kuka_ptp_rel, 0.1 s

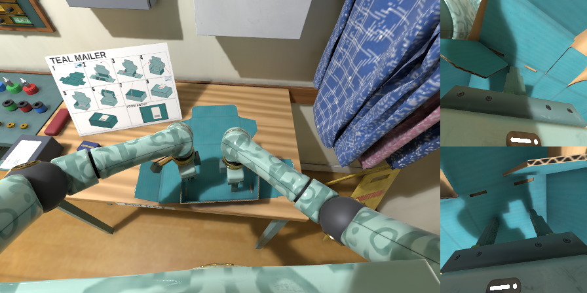R joints 33 7 -50 75 61 -111 -9, 422 -63 815, 0 -1 -100, -100 0 0, 65. L joints 53 19 -81 77 81 -90 10, 436 84 828, 0 -3 -100, 97 25 -1, 0. Torso joints 429. Base. Camera 108 -5 1456, 58 -3 -81, -5 -100 0

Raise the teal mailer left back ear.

R: PTP_REL {A1 -0.03, A2 0.09, A3 0.03, A4 0.07, A5 0.03, A6 0.05, A7 -0.07}
R: GRIP(66.2)
L: PTP_REL {A1 0.36, A2 0.56, A3 0.42, A4 -0.89, A5 -0.32, A6 0.60, A7 5.01}
